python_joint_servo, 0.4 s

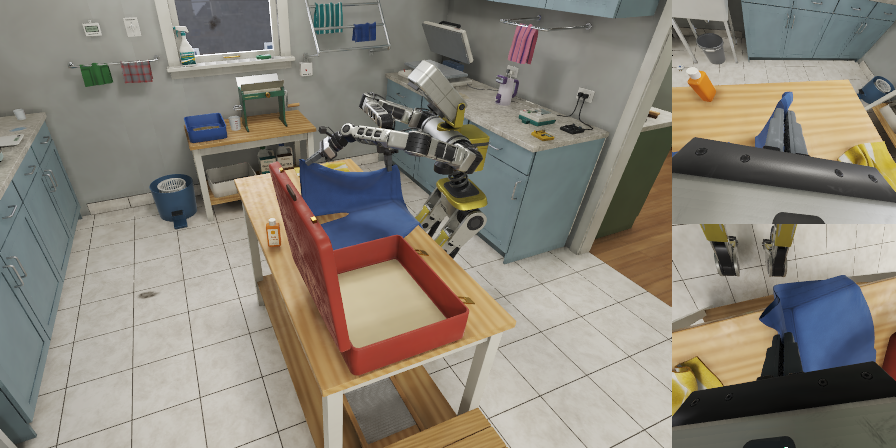R joints 107 24 -89 117 -69 76 -101, 310 14 1000, -6 25 -97, -22 94 26, 4. L joints 117 19 -114 75 -107 48 61, 676 67 1093, 80 -13 -58, -16 -99 0, 4. Torso joints 357. Base. Camera 863 1600 1818, -16 -81 -56, -98 20 -1
right.servo_j([1.868, 0.423, -1.545, 2.036, -1.212, 1.327, -1.761])
right.gripper.move(0.004)
left.servo_j([2.048, 0.328, -1.984, 1.315, -1.868, 0.833, 1.063])
left.gripper.move(0.004)
torso.move(0.357)
base.move(0.000, 0.000, 0.000)

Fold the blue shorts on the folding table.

right.servo_j([1.874, 0.516, -1.545, 2.106, -1.221, 1.324, -1.705])
right.gripper.move(0.000)
left.servo_j([2.008, 0.218, -1.938, 1.210, -1.825, 0.818, 0.991])
left.gripper.move(0.006)
base.move(0.000, 0.000, 0.067)
